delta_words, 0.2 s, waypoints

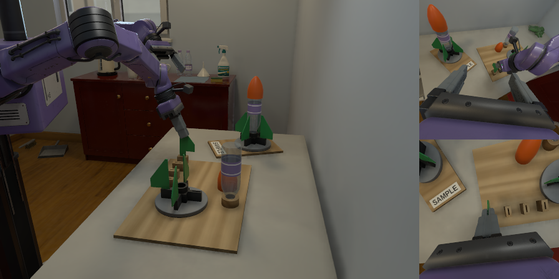R -88 366 1012, 40 91 -8, -20 0 -98, 2. L -139 176 1179, 53 61 -59, -69 -10 -72, 94. Base. Camera 486, 0 36 93, 100 0 0

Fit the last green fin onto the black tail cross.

R right 3 up 37 near 6 close 2 L right 0 B500500500
